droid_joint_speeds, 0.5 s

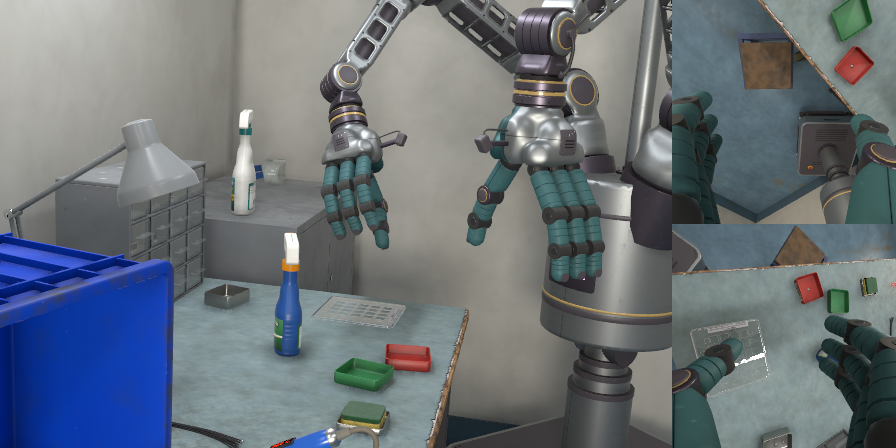R joints 9 44 11 93 7 39 -43, 755 -39 209, 8 52 -85, 80 48 37, 122, tips 0 -79 232, 37 71 234, 0 71 234, -37 71 234. L joints 3 37 -15 80 -12 59 82, 752 414 274, 0 0 -100, 0 -100 0, 202, tips 0 120 232, 37 -117 234, 0 -117 234, -37 -117 234. Torso joints 106. Camera 1766 1417 578, -53 -83 -20, -85 53 5

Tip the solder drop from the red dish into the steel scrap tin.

[0.10, 0.24, 0.23, 0.13, 0.38, -0.58, 0.18, 0.41, 0.000, 0.007, 0.000, 0.000, 0.001, 0.000, 0.000, 0.001, 0.000, 0.000, 0.001, 0.000, 0.00, 0.00, 0.00, 0.00, 0.00, 0.00, 0.00, 0.00, 0.000, 0.000, 0.000, 0.000, 0.000, 0.000, 0.000, 0.000, 0.000, 0.000, 0.000, 0.000, 0.000]
